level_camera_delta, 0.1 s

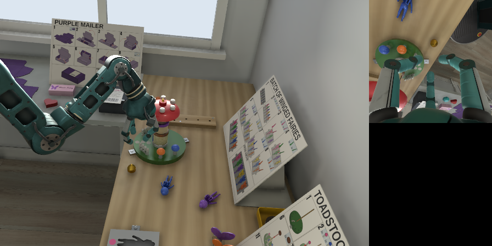R -92 648 819, -7 100 1, -100 -7 5, 41, tips 0 -28 152, 25 14 152, -25 14 152. Base. Camera 785, 6 58 81, 100 -10 0

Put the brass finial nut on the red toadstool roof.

R490538485500502501500t500500500i500500500m500501500 B500500500
